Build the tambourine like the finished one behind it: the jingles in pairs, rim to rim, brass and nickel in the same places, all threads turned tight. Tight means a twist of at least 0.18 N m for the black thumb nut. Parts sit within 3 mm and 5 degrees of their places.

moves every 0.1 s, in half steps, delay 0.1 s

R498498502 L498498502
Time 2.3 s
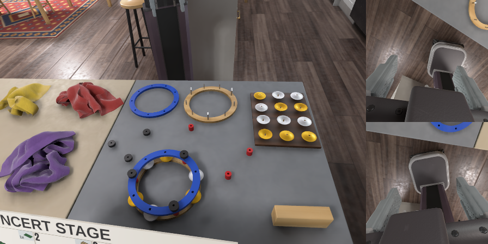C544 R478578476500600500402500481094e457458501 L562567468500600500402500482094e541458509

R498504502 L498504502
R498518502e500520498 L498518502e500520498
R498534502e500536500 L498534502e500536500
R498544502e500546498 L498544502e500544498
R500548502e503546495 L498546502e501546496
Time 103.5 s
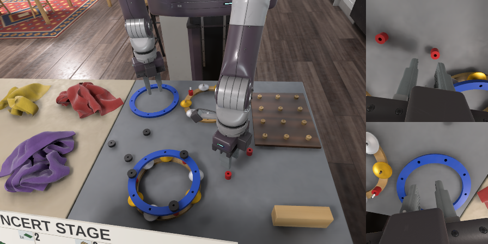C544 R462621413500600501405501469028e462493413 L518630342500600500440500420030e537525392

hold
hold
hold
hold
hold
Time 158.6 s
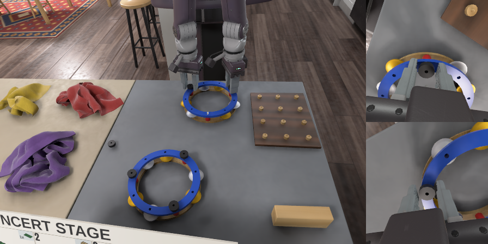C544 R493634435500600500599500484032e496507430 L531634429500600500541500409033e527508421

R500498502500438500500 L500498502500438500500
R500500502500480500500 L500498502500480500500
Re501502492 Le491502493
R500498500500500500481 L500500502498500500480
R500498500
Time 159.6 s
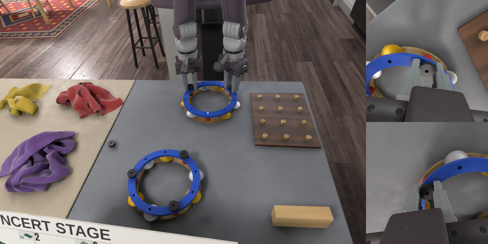C544 R493634434500600500600500497023e496507429 L531634429500600500552500415025e526508421

R500500502500604500500 L500500502500604500500
R500500502500606500500 L500500502500608500500
R500500502500608500500 L500500502500608500500
R500500502498608500500 L500500502500608500500
R500500502498608500500 L500500502500608500500
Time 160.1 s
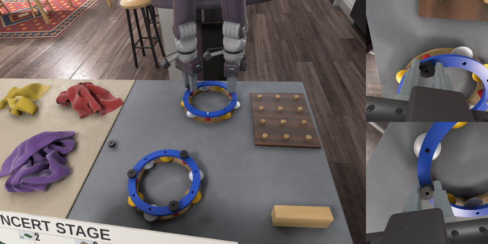C544 R493634435500600500551500414023e496507429 L531634429500600500456500410025e526508421

R500500502500608500500 L500498500500608500500
R500500500500608500500 L500500500500608500500
R500500500500608500500 L500500500500608500500
R500500500500608500500 L500500502500608500500
R500500500500608500500 L500498502500608500500
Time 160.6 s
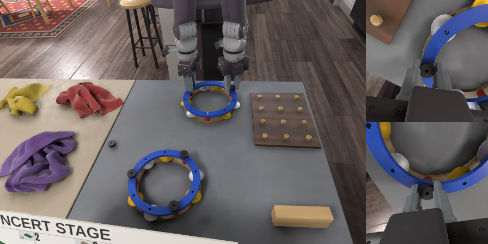C544 R493634435500600500452500412023e496507429 L532634429500600500400500492025e527508421

R500500500500608500500 L498500502500608500500
R500500500500608500500 L498500500500608500500
R500500500500606500500 L498500500500606500500
R500500500500608500500 L498498500500608500500
R500500500500608500500 L498500500500608500500
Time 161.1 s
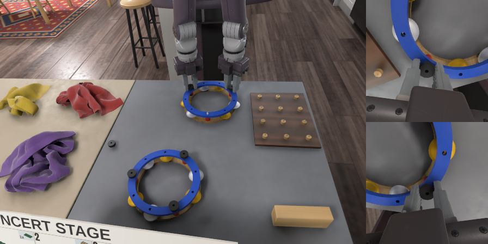C544 R493634435500600500400500496023e496507429 L532634429500600500441500581025e527508422

R500500502498608500500 L498500502500608500500
R500500502498608500500 L498498502500608500500
R500500502500608500500 L498498502500608500500
R500500502500608500500 L498498502500608500500
R500500502500606500500 L498500502500608500500
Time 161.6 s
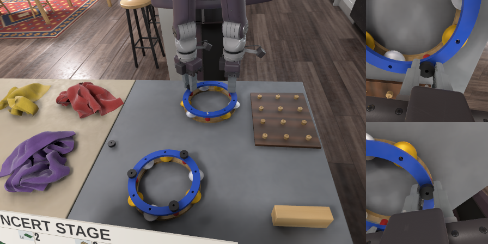C544 R493634435500600500445500584023e496507429 L532634429500600500539500592025e526508422

R502500502500606500500 L498498502500608500500
R502500502500608500500 L500498502500608500500
R500500502500608500500 L500498502500608500500
R500500502500608500500 L500500502500608500500
R500500502500608500500 L500500502500608500500
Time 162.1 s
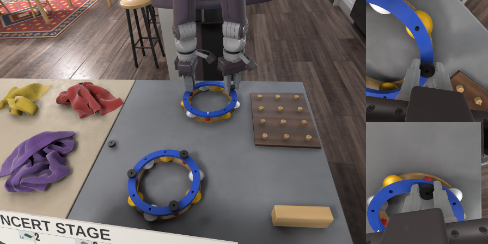C544 R493634435500600500542500591023e496507429 L531634429500600500599500514025e527508422

R500500502500602500500 L500498502500600500500
R500500502500560500500 L500498502500560500500
R500500502500520500500 L500498502500522500500
hold
hold
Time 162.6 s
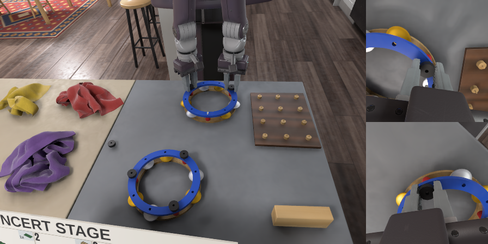C544 R493634435500600500580500560023e496507429 L531634429500600500594500466025e527508422

R500500502500500500510 L500498502500500500510
L500498502500500500508
hold
hold
R500498502500492500500 L500500500500492500500
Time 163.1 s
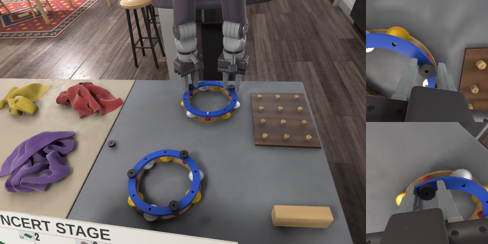C544 R493635435500600500580500560033e496508429 L531634429500600500594500466033e527508422

R500498502500454500500 L500500500500454500500
R500498500500414500500 L500498502500414500500
R500498500500396500500 L500498502500396500500
R500498502500394500500 L500500502500392500500
R500498502500394500500 L500500502500392500500
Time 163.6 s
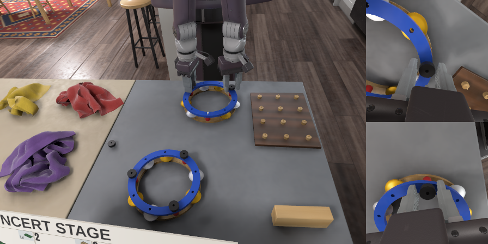C544 R493634435500600500518500598033e496507429 L531634429500600500592500539033e527508422

R500500502500392500500 L500498502500392500500
R500500502500390500500 L500498502500392500500
R500498502500392500500 L500498502500392500500
R500498502500392500500 L500498502500392500500
R500498502500392500500 L500500502500394500500
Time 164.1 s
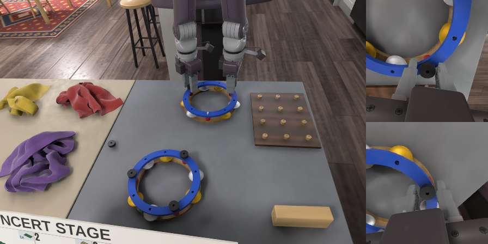C544 R493634435500600500425500566033e496507430 L531634429500600500514500599033e527508422

R500500502500392500500 L500500502500392500500
R500500500500392500500 L500498502500392500500
R500498500500394500500 L500498502500392500500
R500498502500394500500 L500500502500392500500
R500498502500392500500 L500500502500394502500
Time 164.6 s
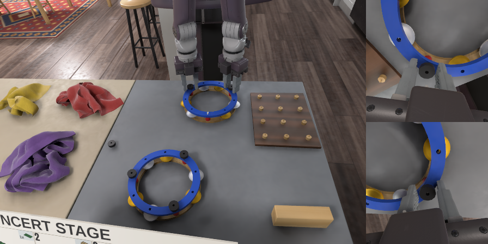C544 R493634434500600500405500470033e496507429 L531634429501600500422501563033e526508422

R500500502500392500500 L500498502500392502500
R500500502500394500500 L500498500500392500500
R500498502500392500500 L500498500500392500500
R500498502500392500500 L500498502500392500500
R500498502500392500500 L500498502500392500500
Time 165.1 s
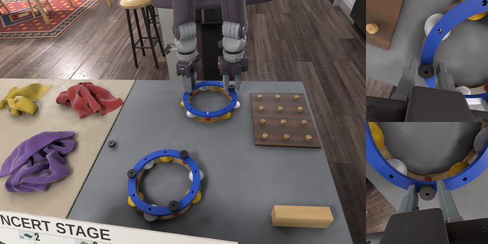C544 R493634435500600500477500403033e496507429 L531634429500600500406500465033e527508422

R500498502498392500500 L500500502500394500500
R500498500498392500500 L500500502500394500500
R500500502500392500500 L500498502500392500500
R500500502500392500500 L500498500500392500500
R500498502500392500500 L500498502498392500500
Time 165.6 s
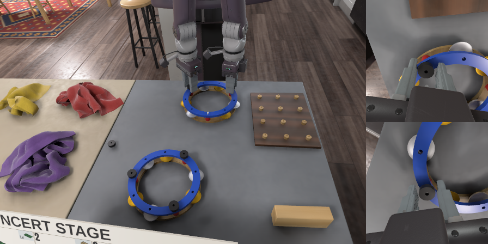C544 R493635435500600500572500430033e496507430 L531634429500600501481501402033e527508422

R500498502500392500500 L500498502498392500500
R500498502500394500500 L500498502500392500500
R500498502500400500500 L500500502500400500500
R500500500500438500500 L500500502500438500500
R500500500500478500500 L500498502500478500500
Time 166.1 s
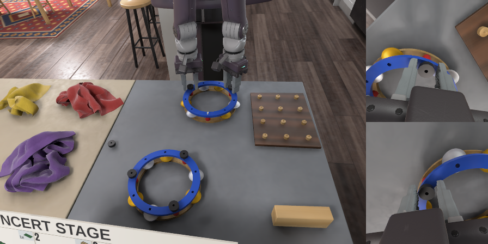C544 R493634434500600500599500511033e496507430 L531634429500600500563500423033e527508423

hold
R500498502498500500480 L500498502500500500480
hold
hold
hold
R500498502500508500500 L500500502500508500500
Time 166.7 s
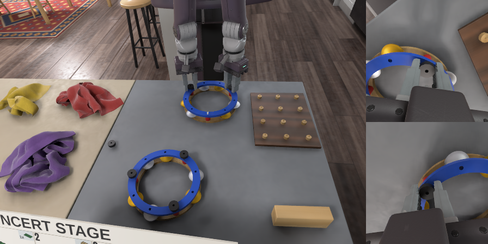C544 R493634434500600500599500512024e496507430 L531634429500600500565500424024e527508423

R500498502500546500500 L500500502500546500500
R500498502500586500500 L500500502500586500500
R500498502500604500500 L500500502500604500500
R500498502500608500500 L500500500500608500500
R500498502500608500500 L500500500500608500500
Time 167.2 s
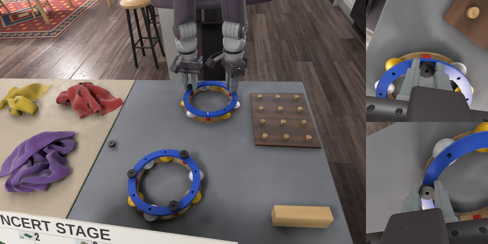C544 R493635435500600500586500450024e496507430 L531634429500600500505500400024e527508423

R500498500500608500500 L500500500500608500500
R500498500500606500500 L500500502500606502500
R500498500500608500500 L500500502500608502500
R500498500500608500500 L500500502500608500500
R502498502500608500500 L500500500500608500500
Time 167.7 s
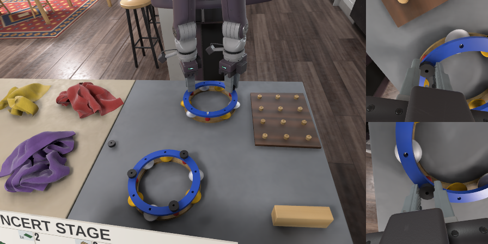C544 R493635435500600500502500400024e495507430 L532634429500600500417500444024e527508423

R502498502500608500500 L500500500500608500500
R500498500500608500500 L498500500500608500500
R500498500500608502500 L498500500500608500500
R502498502500608502500 L498500502500608500500
R502498502500608500500 L498500502500608500500
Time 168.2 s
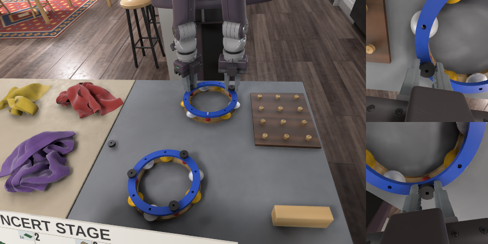C544 R493635434500600500415500447024e496508430 L532634429500600500409500541024e527508423

R502498502498608500500 L498500502500608500500
R502498502498608500500 L498500502500608500500
R500498500498608500500 L498500502500608500500
R500498500498608500500 L498500502500608500500
R502498502500606500500 L498500502500608500500
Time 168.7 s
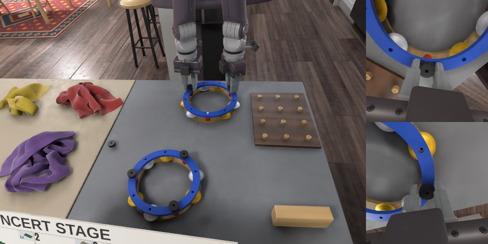C544 R493635435500600500411500546024e495508430 L532634429500600500489500599024e527508423

R502498502500606502500 L500500502500608500500
R500498500500608502500 L500500502500610500500
R500498500500608500500 L500500502500608500500
R500500502500608500500 L500500504500608500500
R500498502500608500500 L500500504500606500500
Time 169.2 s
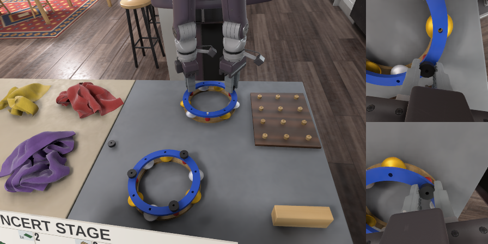C544 R493635434500600500493500600024e495508430 L531634429500600500580500561024e527508423

R500498502500608502500 L500500502500606500500
R500498502500608500500 L500500502500608500500
R500498502500600500500 L502500502500602500500
R500498502500562500500 L502500502500562500500
hold
